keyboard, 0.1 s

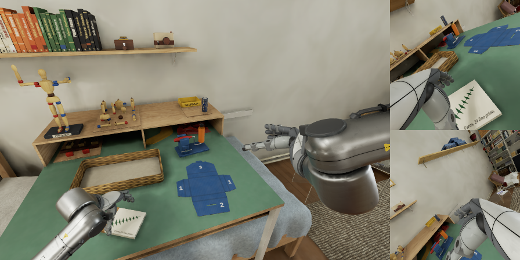R 181 257 426, -63 33 70, 73 -3 68, 104, tips 9 -10 133, 25 112 135, 6 113 135, -11 113 131. L -288 628 442, 7 100 2, -19 3 -98, 104, tips 8 19 128, 25 -122 129, 7 -122 130, -12 -122 126. Base. Head -8 29. Camera 671, 0 48 88, 100 0 0

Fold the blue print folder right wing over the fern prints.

L> d3 f11 s2 thumb 0 -1 1 middle 0 1 0 ring 0 2 1
